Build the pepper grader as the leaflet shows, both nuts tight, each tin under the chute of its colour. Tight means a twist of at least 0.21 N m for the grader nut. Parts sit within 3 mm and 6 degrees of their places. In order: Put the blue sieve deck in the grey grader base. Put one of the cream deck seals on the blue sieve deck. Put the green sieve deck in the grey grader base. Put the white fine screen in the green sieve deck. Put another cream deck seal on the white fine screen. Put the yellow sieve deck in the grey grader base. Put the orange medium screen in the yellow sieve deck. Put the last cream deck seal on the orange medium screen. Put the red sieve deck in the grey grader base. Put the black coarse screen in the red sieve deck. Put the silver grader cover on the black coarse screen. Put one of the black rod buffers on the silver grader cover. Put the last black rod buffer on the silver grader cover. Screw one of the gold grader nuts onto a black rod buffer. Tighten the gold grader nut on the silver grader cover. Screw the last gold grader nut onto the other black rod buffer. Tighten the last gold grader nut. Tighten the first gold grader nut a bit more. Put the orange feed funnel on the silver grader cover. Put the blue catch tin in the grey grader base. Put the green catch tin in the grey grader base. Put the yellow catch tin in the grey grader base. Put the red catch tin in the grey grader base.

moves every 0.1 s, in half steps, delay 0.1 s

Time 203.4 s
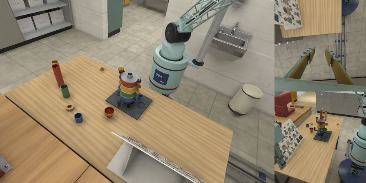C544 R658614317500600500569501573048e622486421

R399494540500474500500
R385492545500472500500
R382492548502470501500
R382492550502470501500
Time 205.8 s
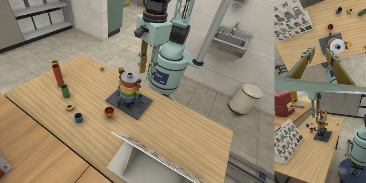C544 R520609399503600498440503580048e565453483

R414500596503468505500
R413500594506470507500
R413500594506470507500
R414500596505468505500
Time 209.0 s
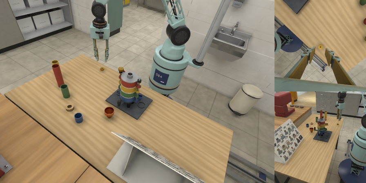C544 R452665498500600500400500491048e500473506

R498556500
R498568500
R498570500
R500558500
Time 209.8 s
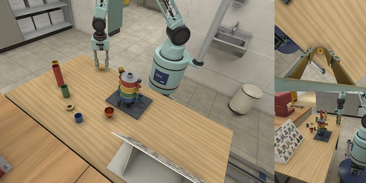C544 R452685498500600500400500491048e482487503

R500504500
hold
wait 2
R500500500500500500469
hold
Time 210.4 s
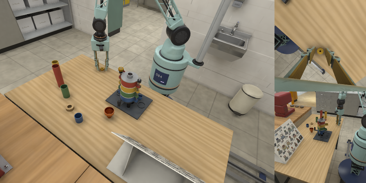C544 R452686498500600500400500491048e482487503

hold
hold
hold
hold
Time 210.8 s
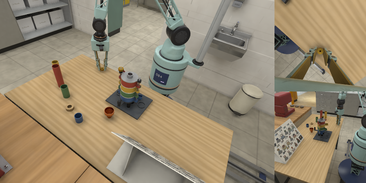C544 R452686498500600500400500491029e482487503

hold
hold
R500486500500498500500
R503468495500496500500
R512440483500488500500
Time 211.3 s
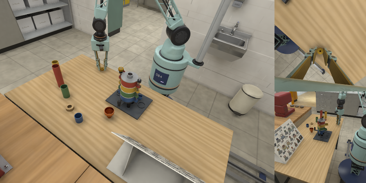C544 R452684498500600500401500490028e484485503

R523422468500480500500
R539412448500466500500
R549414429500454498500
R557418421499448496500
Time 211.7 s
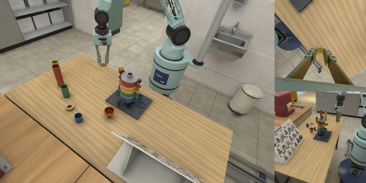C544 R458667489498600500404499471028e505471499

R561420418499446496500
R561420418497446497500
R560420416497446495500
R559420418497446495500
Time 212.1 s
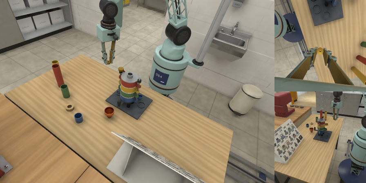C544 R471649472498600501423499436028e528461494

R558420416497446495500
R559420418497448495500
R558420416496446493500
R560422416496444493500
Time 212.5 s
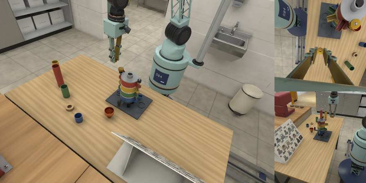C544 R484632455497600502455500411028e549454494

R562428414496444493500
R567438408497442495500
R569450401497438495500
R572464397497434495500
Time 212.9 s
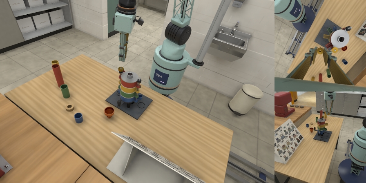C544 R498617436497600502496502400028e562451495

R573476399496432493500
R568484404496438493500
R560490416496446493500
R546500436496458493500
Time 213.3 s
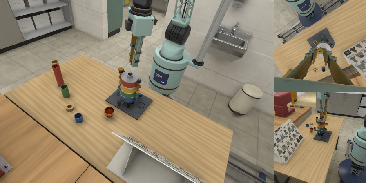C544 R513612416498600502542503409028e566452488

R534510453495470495500
R520516471495482495500
R510516483495490497500
R503514493
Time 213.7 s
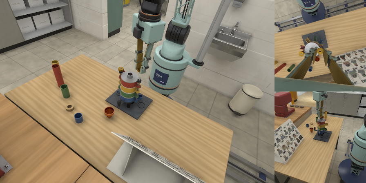C544 R519613407499600501559501419028e565453484

R501510498
R500504500500500500500
R500502500
hold
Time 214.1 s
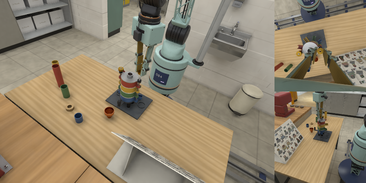C544 R520615406500600500560500420028e565453483

hold
hold
R500506498
R499514496
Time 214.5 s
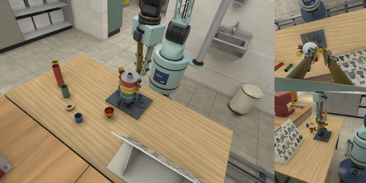C544 R520616406500600500560500420028e564453483

R499518496
R500516500
R500514500
R500512500
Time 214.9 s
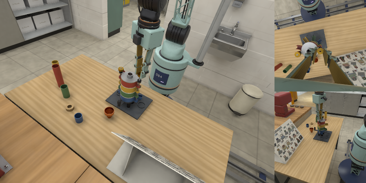C544 R519620406500600500560500420028e563454480

R500510500
R500506502
R500504500
hold
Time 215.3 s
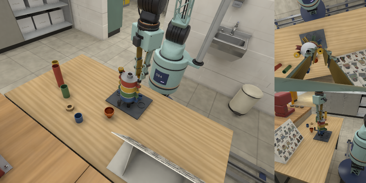C544 R519621406500600500560500420028e562455479

hold
R500500500
hold
hold
R500504500
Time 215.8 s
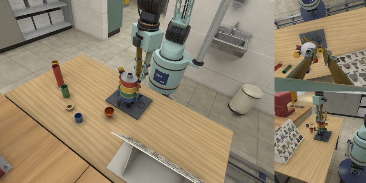C544 R519621406500600500560500420028e562455479

R500508500
R500510500
R500510500
R500510500
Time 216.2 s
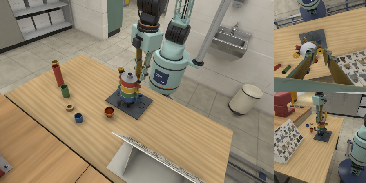C544 R519623406500600500560500420028e561455478

R500508500500506500500
R500504500500536500500
R500502498500566500500
R500502498498580500500
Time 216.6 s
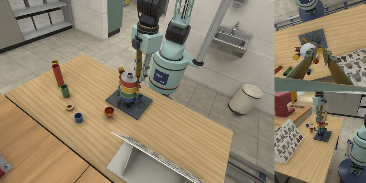C544 R519624406500600500545500411028e561455477

R500502498500580500500
R500502498500580500500
R500502498500582500500
R500502500500580500500
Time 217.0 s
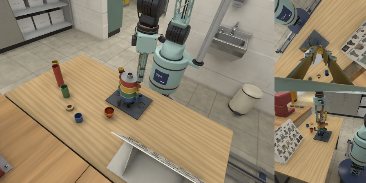C544 R519624406500600500486500401028e561455477

R500502500500580500500
R500502500500580500500
R500502500500580500500
R500502500500580500500
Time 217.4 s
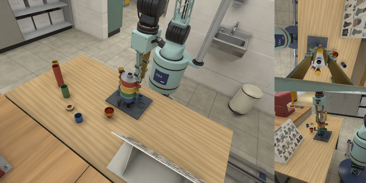C544 R519624406500600500432500427028e561455477

R500502500500580500500
R500502500500580500500
R500502500500580500500
R500502500500578500500
